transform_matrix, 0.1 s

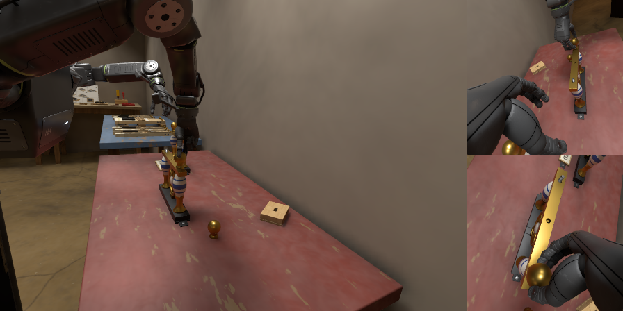R 416 -8 193, -15 -51 -85, 22 82 -53, 29, tips 12 16 104, 20 57 105, 5 58 105, -8 34 48, -18 34 44. L 370 352 277, -22 -20 -95, -66 75 -1, 58, tips 12 -4 104, 20 -74 105, 5 -74 105, -8 -34 56, -18 -33 50. Camera 336 -674 386, 33 91 -27, 94 -32 7
right matrix: -0.965 0.217 -0.147 0.416 0.261 0.821 -0.507 -0.008 0.011 -0.528 -0.849 0.193; gripper: 0.029; thumb: 0.012 0.016 0.104; index: 0.020 0.057 0.105; middle: 0.005 0.058 0.105; ring: -0.008 0.034 0.048; little: -0.018 0.034 0.044
left matrix: -0.714 -0.664 -0.221 0.370 -0.632 0.748 -0.203 0.352 0.300 -0.005 -0.954 0.277; gripper: 0.058; thumb: 0.012 -0.004 0.104; index: 0.020 -0.074 0.105; middle: 0.005 -0.074 0.105; ring: -0.008 -0.034 0.056; little: -0.018 -0.033 0.050

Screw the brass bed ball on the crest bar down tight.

right matrix: -0.661 0.638 -0.396 0.417 0.751 0.563 -0.346 -0.010 0.002 -0.526 -0.850 0.193; gripper: 0.015; thumb: 0.016 0.031 0.101; index: 0.018 0.048 0.102; middle: 0.005 0.050 0.102; ring: -0.008 0.035 0.047; little: -0.018 0.035 0.043
left thumb: 0.013 -0.004 0.104; middle: 0.004 -0.074 0.105; ring: -0.008 -0.034 0.055; little: -0.018 -0.032 0.050
